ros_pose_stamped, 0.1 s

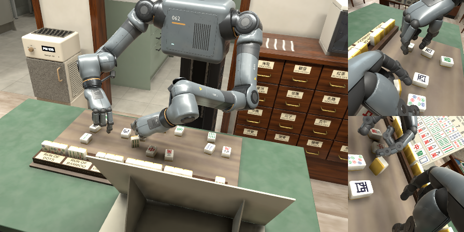R 574 -154 70, 11 -1 -99, 62 79 6, 26, tips 16 17 123, 26 75 125, 6 43 75, -13 40 66. L 530 -13 76, -56 -38 -74, -67 73 13, 21, tips 17 -20 123, 26 -73 125, 6 -44 74, -13 -41 66. Base. Camera 1302 377 675, -79 -29 -53, -37 93 5
right_pose: {position: {x: 0.5743, y: -0.1545, z: 0.0700}, orientation: {x: 0.327, y: 0.943, z: 0.015, w: 0.051}}
right_gripper: {position: 0.0257}
right_thumb: {thumb_x: 0.0161, thumb_y: 0.0170, thumb_z: 0.1231}
right_index: {index_x: 0.0261, index_y: 0.0751, index_z: 0.1247}
right_middle: {middle_x: 0.0056, middle_y: 0.0434, middle_z: 0.0750}
right_ring: {ring_x: -0.0131, ring_y: 0.0402, ring_z: 0.0663}
left_pose: {position: {x: 0.5298, y: -0.0134, z: 0.0756}, orientation: {x: 0.362, y: -0.859, z: 0.072, w: 0.356}}
left_gripper: {position: 0.0215}
left_thumb: {thumb_x: 0.0171, thumb_y: -0.0203, thumb_z: 0.1232}
left_index: {index_x: 0.0259, index_y: -0.0726, index_z: 0.1247}
left_middle: {middle_x: 0.0056, middle_y: -0.0440, middle_z: 0.0744}
left_ring: {ring_x: -0.0131, ring_y: -0.0406, ring_z: 0.0664}
base: {forward: 0.0000, left: 0.0000, turn_left: 0.000}

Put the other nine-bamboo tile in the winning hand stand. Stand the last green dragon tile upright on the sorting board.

right_pose: {position: {x: 0.5458, y: -0.1692, z: 0.0650}, orientation: {x: 0.263, y: 0.960, z: 0.014, w: 0.096}}
right_gripper: {position: 0.0262}
right_thumb: {thumb_x: 0.0163, thumb_y: 0.0171, thumb_z: 0.1231}
right_index: {index_x: 0.0260, index_y: 0.0746, index_z: 0.1247}
right_middle: {middle_x: 0.0056, middle_y: 0.0435, middle_z: 0.0751}
right_ring: {ring_x: -0.0132, ring_y: 0.0402, ring_z: 0.0664}
left_pose: {position: {x: 0.5102, y: -0.0069, z: 0.0756}, orientation: {x: 0.345, y: -0.881, z: 0.055, w: 0.318}}
left_thumb: {thumb_x: 0.0172, thumb_y: -0.0204, thumb_z: 0.1232}
left_index: {index_x: 0.0255, index_y: -0.0722, index_z: 0.1247}
left_middle: {middle_x: 0.0056, middle_y: -0.0441, middle_z: 0.0743}
left_ring: {ring_x: -0.0133, ring_y: -0.0406, ring_z: 0.0665}
